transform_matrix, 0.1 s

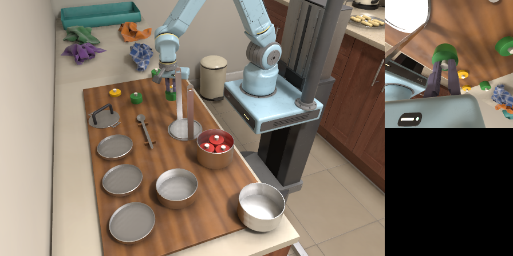R 481 19 964, 0 0 -100, 87 -50 0, 14. Base. Camera 730 971 1544, -27 -74 -62, -94 34 0
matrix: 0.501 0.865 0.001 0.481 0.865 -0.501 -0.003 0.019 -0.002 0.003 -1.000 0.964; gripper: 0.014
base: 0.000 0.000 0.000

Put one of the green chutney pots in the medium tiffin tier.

matrix: 0.501 0.865 0.000 0.475 0.865 -0.501 -0.004 0.022 -0.004 0.002 -1.000 1.018; gripper: 0.000
